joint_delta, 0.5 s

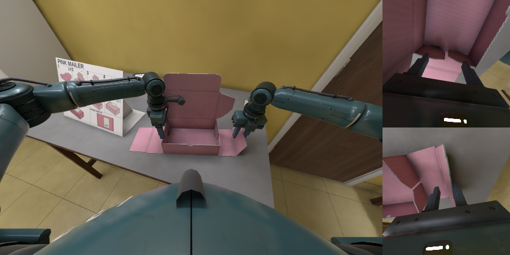R joints 78 50 -88 103 84 -81 55, 451 -209 906, 0 8 -100, -4 -100 -8, 31. L joints 86 32 -95 94 86 -83 -28, 478 118 923, 1 0 -100, -100 2 -1, 80. Torso joints 412. Base. Head 0 48. Camera 105 -1 1338, 67 0 -74, 0 -100 0

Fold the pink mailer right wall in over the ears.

R505483498493498487512469 L488497493488496508495501 T499 B500500500
